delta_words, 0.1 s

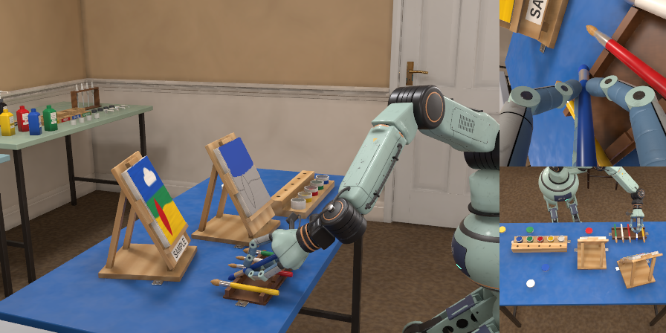R -5 557 1234, -77 55 33, 51 83 -21, 6, tips 0 -10 145, 11 6 146, -10 6 145. Base. Camera 608, 0 25 97, 100 1 0

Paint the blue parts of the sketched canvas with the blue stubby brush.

R down 4 tipnear 1 tipright 2 close 6t499500500i492498496m508499496 B500500500
